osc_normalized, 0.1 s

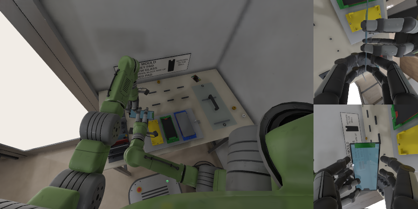R 465 -40 140, 89 -32 -33, -31 12 -94, 70, tips 18 -44 147, 18 43 146, -18 43 147, -18 -43 147. L 497 12 165, -34 12 -93, -88 32 36, 0, tips 18 5 145, 18 -5 144, -18 -5 144, -18 6 144. Base. Head -15 58. Camera 100 -18 826, 51 -14 -85, -26 -97 0

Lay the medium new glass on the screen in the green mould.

[-0.003, 0.001, 0.001, -0.001, -0.006, 0.000, -0.13, 0.000, 0.000, 0.000, 0.000, 0.000, 0.000, 0.000, 0.000, 0.000, 0.000, 0.000, 0.000, 0.000, 0.000, 0.000, 0.000, 0.000, 0.000, 1.00, 0.000, 0.000, 0.000, 0.000, 0.000, 0.000, 0.000, 0.000, 0.000, 0.000, 0.000, 0.000, 0.000, 0.000, 0.000, 0.000, 0.000]
